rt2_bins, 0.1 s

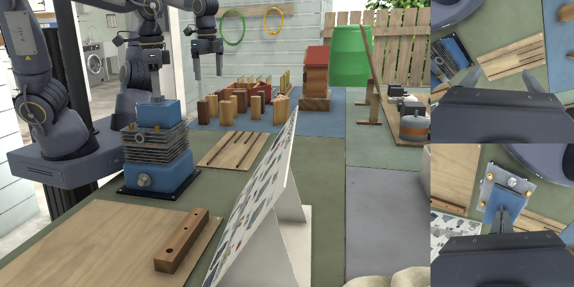R 324 -35 272, 0 0 -100, -58 81 0, 3. L 326 263 274, 0 0 -100, 30 96 0, 92. Base. Camera 926 -806 462, -45 82 -34, 88 47 -5

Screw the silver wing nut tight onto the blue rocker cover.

0 128 128 128 128 128 88 254 128 128 128 128 128 128 41 128 128 128
